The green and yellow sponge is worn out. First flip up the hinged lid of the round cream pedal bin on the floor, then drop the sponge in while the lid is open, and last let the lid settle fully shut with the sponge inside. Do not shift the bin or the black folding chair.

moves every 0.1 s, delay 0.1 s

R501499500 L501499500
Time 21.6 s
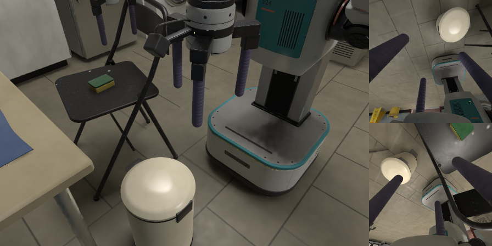C541 R442586457500600500427500568116e468525551 L509568345500600500427500568116e589498403

hold
R503501500500500499500
R505503499501500498500
R507506498501500496500
R510509496501501494500e499496490
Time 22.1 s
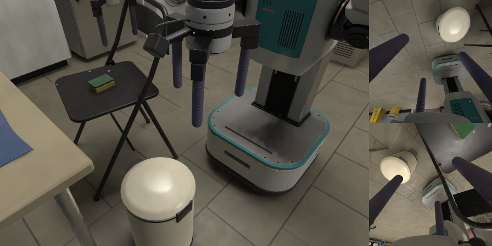C541 R443587456503600501427501568116e468525550 L509568345500600500427500568116e588498403

R512512496502501492500e499495488
R515513495502501491500e498495485
R517515494502502490500e497496484
R518516493502503489500e497496482
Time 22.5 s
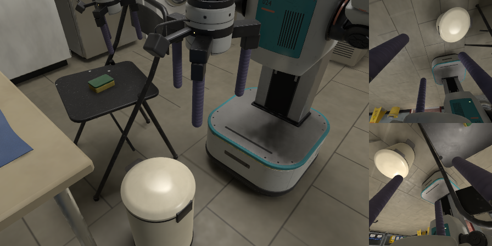C541 R447592455513599503428507569116e468523546 L509568345500600500427500568116e588498403

R519518493502503487500e497497480
R520519491502504486500e497497477
R520518490503506486500e497497475
R520518489503507486500e497498474
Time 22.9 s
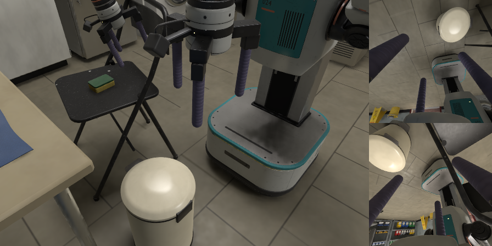C541 R456602451535594506435519574116e467520536 L509568345500600500427500568116e588498403

R520519487502507486500e498498473
R518519485501509487500e498499472
R516518484501510487500e498501472
R514518483501511488500e498502470
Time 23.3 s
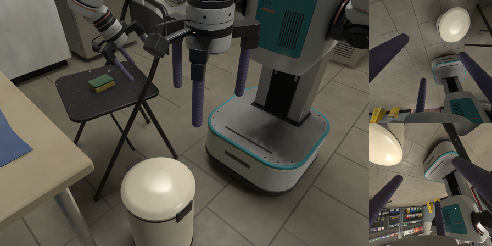C541 R463609446552585505448527581116e467519527 L509568345500600500427500568116e588498403

R511519481501512489500e499503469
R508520479501513490500e499505468
R506521478501514491500e500506468
R502521478501514493500e501507469
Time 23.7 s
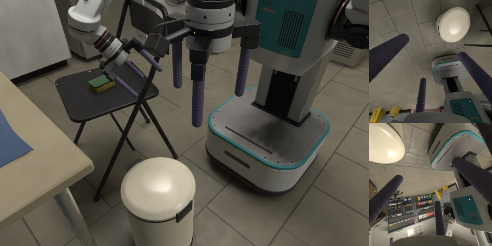C541 R468620436568573495471532590116e467521510 L509568345500600500427500568116e588498403

R499521478501514495500e502508469
R496521477500514496500e502509470
R494522478500514497500e502510471
R491522479500514498500e503511472
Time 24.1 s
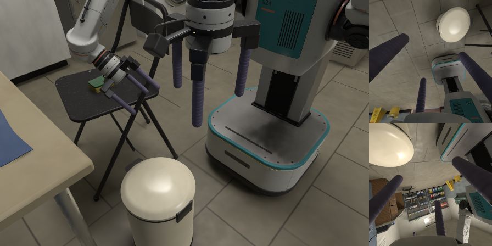C541 R467630426571568482494532594116e468524497 L509568345500600500427500568116e588498403

R489521479500514500500e504511473
R489520480499513501500e505510475
R488519482499512502500e505510476
R487519483500511502500e505512477
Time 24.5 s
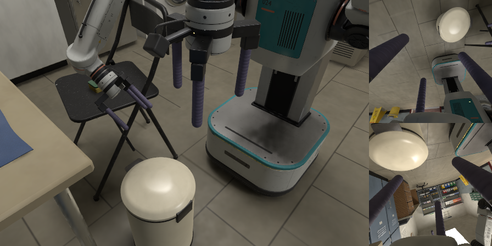C541 R463638418568567469511532594116e470527489 L509568345500600500427500568116e589498403

R487517484500510503500e504512479
R488515486499508503500e504512481
R489513488499507503500e505510483
R490512489500507503500e505509485
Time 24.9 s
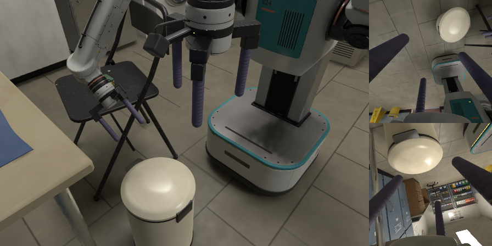C541 R457646411560569460523533591116e472532480 L509568345500600500427500568116e589498403

R491509490500506503500e504508488
R493507493499505502500e503508490
R494505494499504502500e502506493
R496504496500503502500e502505494
